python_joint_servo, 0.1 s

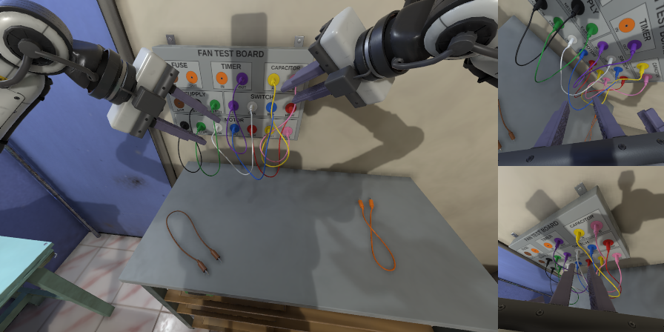R joints 97 48 -67 116 -113 69 94, 562 -96 374, 76 40 -52, -4 -75 -66, 26. L joints 76 44 -45 111 -97 81 98, 523 95 305, 47 -56 -69, 39 -57 72, 48. Torso joints 305. Base. Head 0 40. Camera 155 0 504, 77 0 -64, 0 -100 0
right.servo_j([1.699, 0.830, -1.170, 2.028, -1.964, 1.205, 1.646])
right.gripper.move(0.026)
left.servo_j([1.321, 0.773, -0.786, 1.944, -1.699, 1.405, 1.709])
left.gripper.move(0.048)
torso.move(0.305)
base.move(0.000, 0.000, 0.000)
head.move(0.000, 0.698)

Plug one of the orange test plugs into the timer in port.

right.servo_j([1.653, 1.022, -1.190, 2.120, -1.906, 1.129, 1.511])
left.servo_j([1.345, 0.737, -0.790, 1.939, -1.633, 1.471, 1.894])
